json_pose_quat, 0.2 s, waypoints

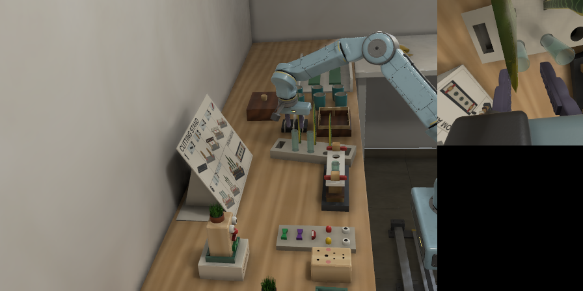R 587 -276 142, -3 -14 -99, -97 22 0, 37. Camera 439 1421 959, 22 -86 -46, -98 -19 -11
{"arm": {"position": [0.587, -0.276, 0.142], "rotation": [0.057, 0.622, -0.780, 0.046], "gripper": 0.037}}

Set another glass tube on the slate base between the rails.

{"arm": {"position": [0.586, -0.276, 0.122], "rotation": [0.057, 0.622, -0.780, 0.045]}}
